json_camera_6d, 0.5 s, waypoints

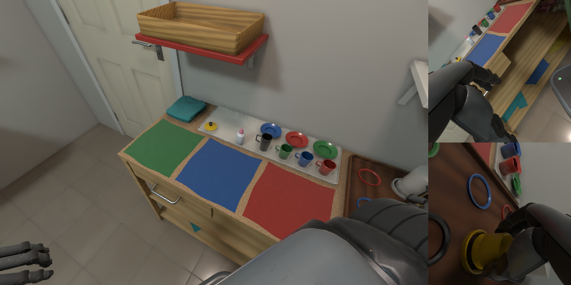R 616 218 539, 43 37 82, -53 -63 56, 50, tips 19 18 126, 27 84 125, 6 85 127, -14 43 57. L -370 267 327, 0 66 75, -79 46 -41, 96, tips 17 13 122, 29 -106 123, 6 -107 125, -18 -107 121. Base. Head -28 48. Camera 605, 0 -67 -74
{"right": {"position": [0.616, 0.218, 0.539], "rotation": [-0.728, 0.681, 0.077, -0.532, -0.632, 0.563], "gripper": 0.050, "thumb": [0.019, 0.018, 0.126], "index": [0.027, 0.084, 0.125], "middle": [0.006, 0.085, 0.127], "ring": [-0.014, 0.043, 0.057]}, "left": {"position": [-0.370, 0.267, 0.327], "rotation": [0.611, 0.593, -0.525, -0.792, 0.456, -0.407], "gripper": 0.096, "thumb": [0.017, 0.013, 0.122], "index": [0.029, -0.106, 0.123], "middle": [0.006, -0.107, 0.125], "ring": [-0.018, -0.107, 0.121]}, "base": [0.000, 0.000, 0.000], "head": [-0.490, 0.839]}

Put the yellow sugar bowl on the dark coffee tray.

{"right": {"position": [0.616, 0.227, 0.548], "rotation": [-0.728, 0.681, 0.077, -0.532, -0.632, 0.564], "gripper": 0.036, "thumb": [0.021, 0.036, 0.123], "index": [0.026, 0.076, 0.125], "middle": [0.006, 0.077, 0.125], "ring": [-0.013, 0.043, 0.057]}, "left": {"position": [-0.370, 0.267, 0.327], "rotation": [0.611, 0.593, -0.525, -0.792, 0.456, -0.407], "gripper": 0.096, "thumb": [0.017, 0.013, 0.122], "index": [0.029, -0.106, 0.123], "middle": [0.006, -0.107, 0.125], "ring": [-0.018, -0.107, 0.121]}, "base": [0.000, 0.000, 0.000], "head": [-0.488, 0.838]}
